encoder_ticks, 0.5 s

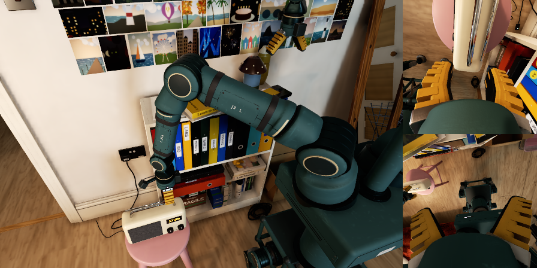R joints -40 26 -6 95 -15 72 41, 463 39 1162, 0 0 -100, 0 -100 0, 87. L joints 42 52 -17 101 2 12 37, 352 533 690, 0 0 -100, 100 -1 0, 51. Torso joints 97. Camera -241 579 1459, 74 -24 -63, -31 -95 0
1587,2341,1985,3125,1882,2868,2518,87,2521,2635,1858,3202,2074,2187,2470,51,97

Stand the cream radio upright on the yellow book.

1587,2342,1985,3124,1882,2868,2518,87,2541,2651,1864,3165,2075,2207,2463,50,97
